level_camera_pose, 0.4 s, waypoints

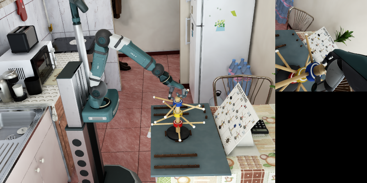R 177 909 1459, 1 99 -16, 100 0 9, 30, tips 16 16 107, 16 78 108, 6 44 74. Base. Camera 1192, -4 50 87, 100 8 0
R544727615501599484600500509030t500500500i500500500m500500500 B500500500

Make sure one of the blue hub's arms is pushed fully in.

R545721616498599486600503507030
